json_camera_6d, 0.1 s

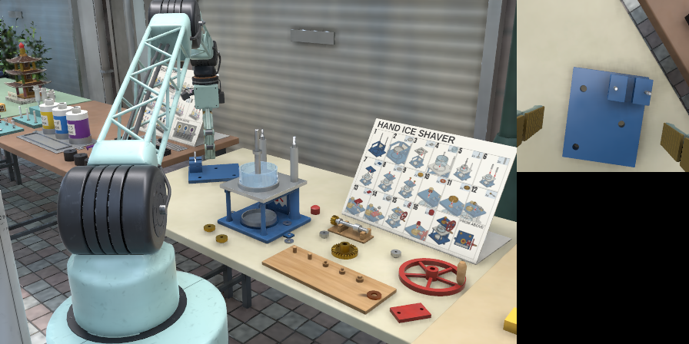R -172 -76 1937, 3 95 33, -11 -32 94, 168. Base. Camera 686, -3 -94 -35
{"arm": {"position": [-0.172, -0.076, 1.937], "rotation": [-0.993, 0.065, -0.099, -0.115, -0.321, 0.940], "gripper": 0.168}, "base": [0.000, 0.000, 0.000]}

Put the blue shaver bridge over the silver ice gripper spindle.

{"arm": {"position": [-0.174, -0.061, 1.946], "rotation": [-0.993, 0.062, -0.097, -0.112, -0.339, 0.934], "gripper": 0.168}, "base": [0.000, 0.000, 0.000]}
